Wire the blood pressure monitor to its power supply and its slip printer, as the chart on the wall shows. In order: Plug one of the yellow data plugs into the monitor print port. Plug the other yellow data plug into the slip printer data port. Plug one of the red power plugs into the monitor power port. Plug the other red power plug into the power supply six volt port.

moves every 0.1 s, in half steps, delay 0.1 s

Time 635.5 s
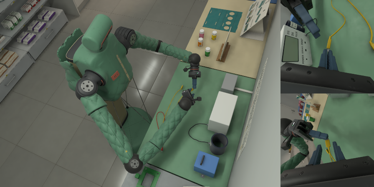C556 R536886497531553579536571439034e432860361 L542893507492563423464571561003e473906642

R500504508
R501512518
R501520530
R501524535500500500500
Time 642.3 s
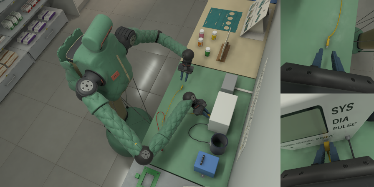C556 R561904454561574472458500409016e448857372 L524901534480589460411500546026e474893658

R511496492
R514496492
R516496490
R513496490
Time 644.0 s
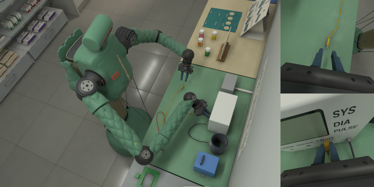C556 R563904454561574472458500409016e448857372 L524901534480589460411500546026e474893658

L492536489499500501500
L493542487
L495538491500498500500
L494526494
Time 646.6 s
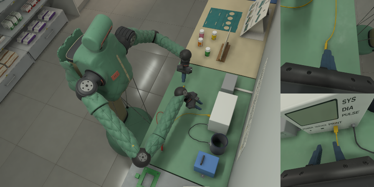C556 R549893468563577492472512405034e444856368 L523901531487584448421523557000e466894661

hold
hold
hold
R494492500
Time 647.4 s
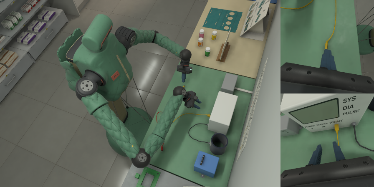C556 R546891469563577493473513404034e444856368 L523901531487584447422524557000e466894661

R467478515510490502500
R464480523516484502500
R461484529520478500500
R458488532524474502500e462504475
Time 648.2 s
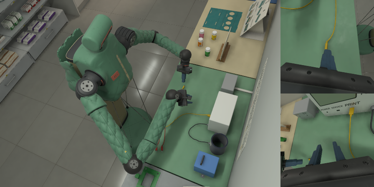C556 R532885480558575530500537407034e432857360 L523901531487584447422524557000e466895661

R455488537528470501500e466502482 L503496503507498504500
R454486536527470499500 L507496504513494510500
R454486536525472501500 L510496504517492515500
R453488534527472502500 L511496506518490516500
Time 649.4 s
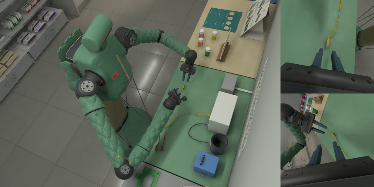C556 R512880496531553579535571439034e419858353 L527901533476589461415500552026e479891657

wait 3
L496508496
L493522493501498499500
L490536490
L492540489e486522486
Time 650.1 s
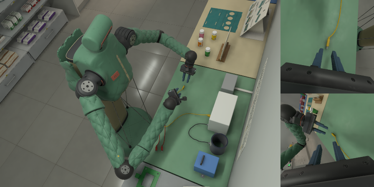C556 R512880496531553579535571439034e419858353 L527903532477589461415500552026e478892656

L493536490
L494524494
L496514498
L496508498
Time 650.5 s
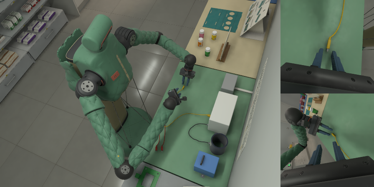C556 R512880496531553579535571439034e419858353 L526911530477589461414500552026e475895655

hold
hold
L499496499500500500474
hold
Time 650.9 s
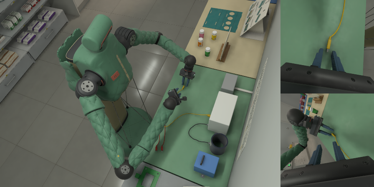C556 R512880496531553579535571439034e419858353 L526912530477589461414500552026e474895655

hold
hold
hold
hold
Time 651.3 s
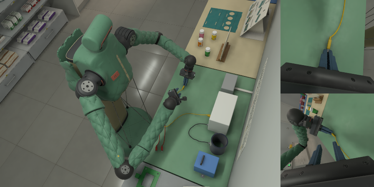C556 R512880496531553579535571439034e419858353 L526912530477589461414500552003e475895655

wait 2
L497486500
L497474500
L497460500497502497500
L499458499493506493500e507498499
L500462500486512486500
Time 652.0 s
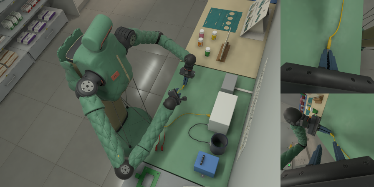C556 R512880496531553579535571439034e419858353 L526908530477589461415501552003e476894656

L500470497481516480500
L500478497476518478500
L500480497475520477500
L500480497475520474500e466508511
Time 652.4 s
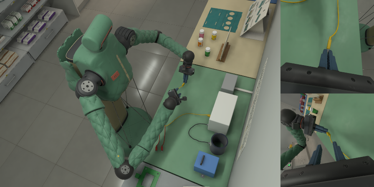C556 R512880496531553579535571439034e419858353 L526902530484586452421518559003e473893659

R499498501 L500480497475520474500e464510506
R501500510 L499480496474522475500e463512505
R508504526 L500478497475522477500e466510505
R519510551 L499478499476520475500
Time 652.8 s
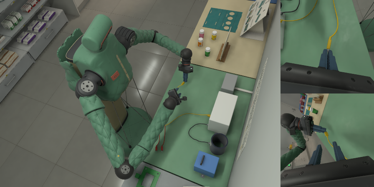C556 R512880498531553579535571439034e421859354 L527898529490578438438545565003e463895662

R528516570 L499478499475520474500
R531516578 L499482499476520475500
R528516573e562524554 L497482497479518478500
R520510553500500497500 L497484497485512484500
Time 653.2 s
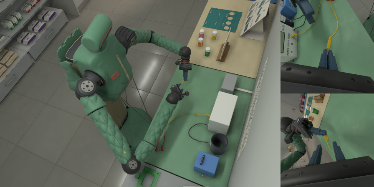C556 R518884510531553579535571439034e430864363 L527895529493569428455563564003e456896663

R511506531 L497488497490508490500
hold
R499498501500500500500 L496496498
hold
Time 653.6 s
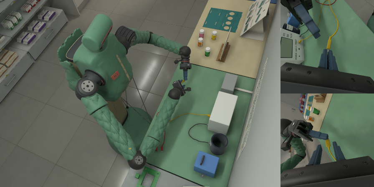C556 R521886518532552579536571439034e436867368 L527893529494563423465571561003e454897663

hold
R498504510
R501512521
R501522533500498500500
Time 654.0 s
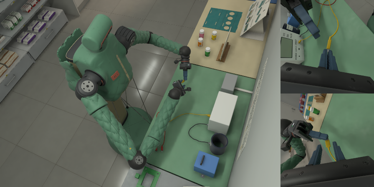C556 R521886518532552579536571439034e437867369 L527893529494563423464571561003e453897663

R499524534
R499522528
R497514520
R495508513
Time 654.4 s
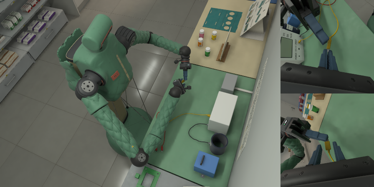C556 R522891525531553579536571439034e439871374 L527893529493563423464571561003e453897663

R494504506
hold
R497498500
R497496500500500500466
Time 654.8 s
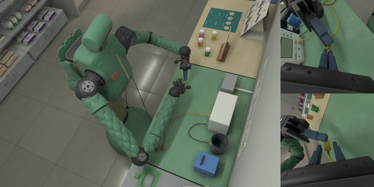C556 R522893527531553579536571439034e440873376 L527893529493563423464571561003e454897663

hold
hold
R497498500
hold
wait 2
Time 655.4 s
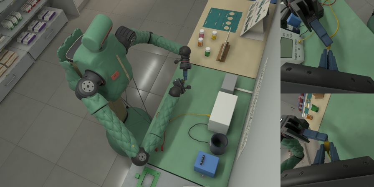C556 R522893527531553579536571439016e440873376 L527893529494563423464571561003e454897663

hold
L497496500500500500523
hold
hold
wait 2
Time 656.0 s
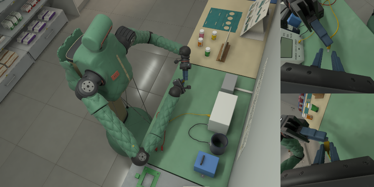C556 R522893527531553579536571439016e440873376 L527893529493563423464571561026e454897663

hold
L497492506
L500482517
L501468535500500500540
L506456555500500500540
R497498491499502499500 L514448570500500500540e490474527
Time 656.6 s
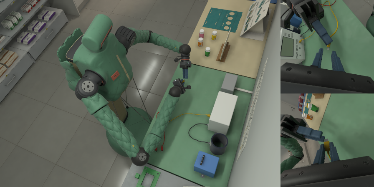C556 R522893527531553579536571439016e440873376 L527890533493563423464571561035e453895665

R496498476496504498500 L522446581500500500540
R497500448492510500500e479486473 L528444590500500500536
R498504416487516501500e464478454 L533444595
R497506392483518500500e450476445 L536444596
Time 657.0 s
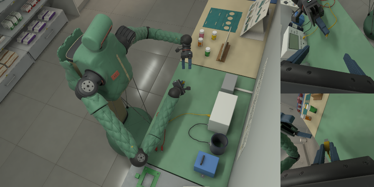C556 R521893520535556576533568435016e435871370 L533878551493563423464571561110e448888673

R497506381482520498500e442474442 L538444597
R496506380482522498500e440472446 L538444597
R496506380480522500500e442470448 L537444600
R494506378480522500500e440470452 L537444600
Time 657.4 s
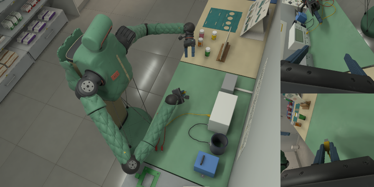C556 R521895499544563564525560424016e425867361 L540869569493563423464571561110e447884676

R496506377480522500500e442472456 L537446600
R496506380480522500500e443474461 L538446597
R496506377480522500500e444470462 L539444598
R494504378480522500500e446470466 L538444597
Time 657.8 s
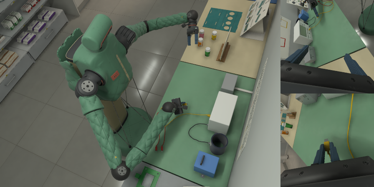C556 R521897474553571547512548413016e411861351 L548858590493563423464571561110e449880679

R496504374479522498500e444472468 L537444600
R493506377479522498500e448474472 L535448591
R493506377480522500500e450474473 L532452583
R494504375480522500500e452472476 L525460567
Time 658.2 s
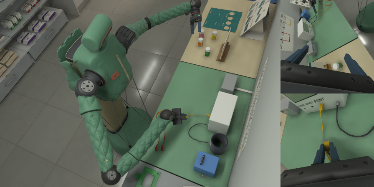C556 R520898449559576528499536407016e399855344 L556847609493563423464571561110e453874682

R494504375480524500500e454474481 L516472546e515464516
R493502377480524500500e457478483 L507486521e507470516
R491504375479522498500e458480485 L501492507e504480510
R491504375479522498500e462480486
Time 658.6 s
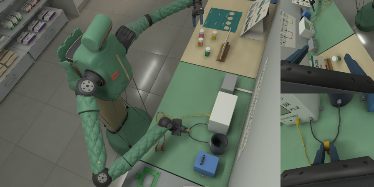C556 R519899423562578508483523404016e387849339 L560842620493563423464571561110e456868685

R493502374480522500500e463482488
R493502377480522500500e469484491 L497498500
R494502381480522500500e476486492
R497504395483518500500e483488494
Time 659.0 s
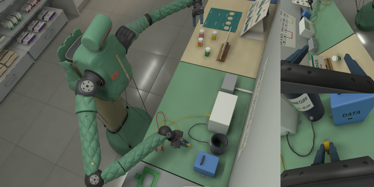C556 R518901398562577487469509405016e379845336 L560841620493563423464571561110e456867685

R503506414487514498500
R508508442490510498500
R515512464
R516510482
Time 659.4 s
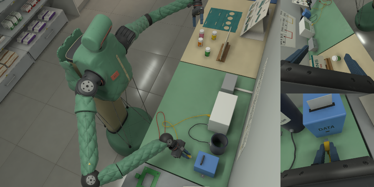C556 R519902380560575473459500409016e375843335 L560841620493563423464571561110e456867685

R511506492
R506502497
hold
hold
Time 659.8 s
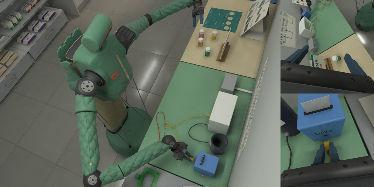C556 R522904377560575472458500409016e377844336 L560842620493563423464571561110e456867685

hold
hold
R501498499
R504498496
R506498494501502499500
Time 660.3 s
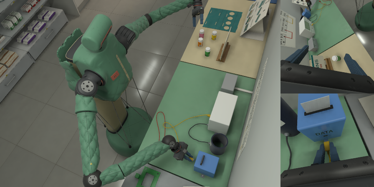C556 R522904377560575472458500409016e378844336 L560842620493563423464571561110e456867685

R509498495
R510498493
R510496493
R506496494
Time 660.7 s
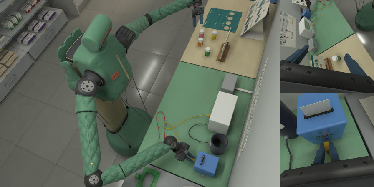C556 R524904376560575472458500409016e379845336 L560841620493563423464571561110e456867685

R506498494
hold
hold
hold
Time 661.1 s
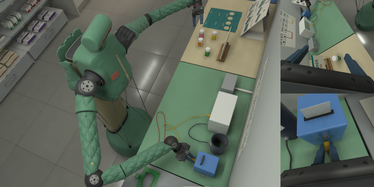C556 R525904376560575472458500409016e380845336 L560841620493563423464571561110e456867685

R504500496
R507500493
R511498492
R516498490e518498502
R516500490499500499500
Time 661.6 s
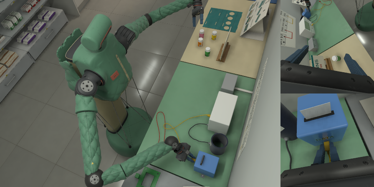C556 R526904375560575472458500409016e380845336 L560841620493563423464571561110e456867685

R514500492
hold
hold
hold
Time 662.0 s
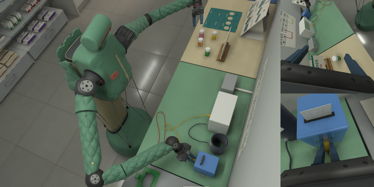C556 R526904375559576472458500409016e381844336 L560841620493563423464571561110e456867685

R507500493
R504500496
R500500497
R497498500
R496498501
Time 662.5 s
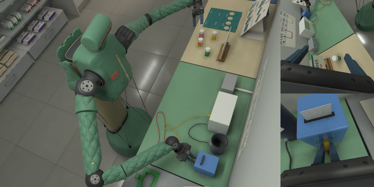C556 R526904375560575472458500409016e381844336 L560842620493563423464571561110e456867685

hold
hold
R496498501500500500518
hold
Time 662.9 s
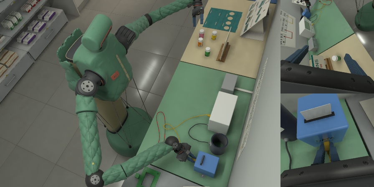C556 R526904375560575472457500409016e381845336 L560842620493563423464571561110e456867685

hold
hold
hold
hold
R496496498
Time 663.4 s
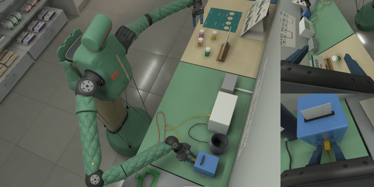C556 R526904375560575472457500410034e380845336 L560841620493563423464571561110e455867685

R491488503
R480476508
R469464513
R460460516500504500500
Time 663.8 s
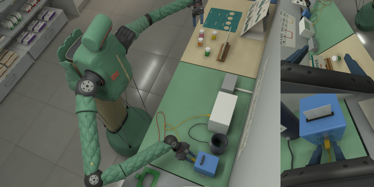C556 R524901376560575472457500410034e379844336 L560842620493563423464571561110e456867685

R453464520501510499500e487488495
R449476522501518499500
R444488523500526500500
R441498526500532500500
